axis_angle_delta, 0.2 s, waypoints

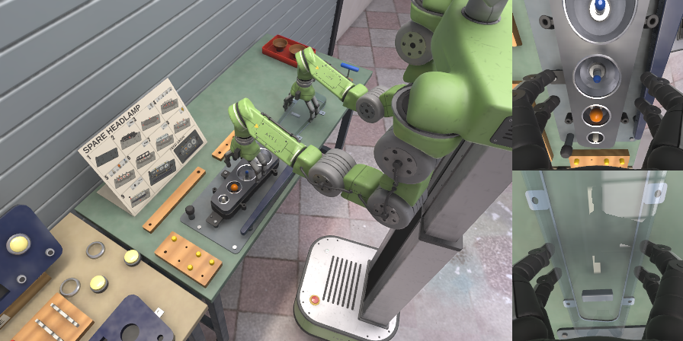R 409 -384 25, 0 0 -100, -97 25 0, 100, tips 18 -58 147, 18 58 147, -18 55 147, -18 -56 147. L 499 24 100, -1 -1 -100, -97 26 0, 103, tips 19 59 147, 18 -59 147, -18 -59 147, -18 59 146. Base. Camera 215 751 1094, 20 -58 -79, -94 -33 0

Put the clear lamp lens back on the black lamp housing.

right position: 0.0 0.0 1.4; rotation: 0.71 0.70 -0.02 0.1; gripper: 8.5; thumb: 0.0 3.8 -0.3; index: 0.0 -5.6 -1.0; middle: 0.0 -5.5 -1.1; ring: 0.0 5.5 -1.0
left position: 0.5 3.0 1.3; rotation: 0.89 -0.33 0.31 0.8; gripper: 8.0; thumb: 0.0 -1.2 0.0; index: 0.0 1.2 0.0; middle: 0.0 1.3 0.0; ring: 0.0 -1.4 0.0
base: 0.0 0.0 0.0
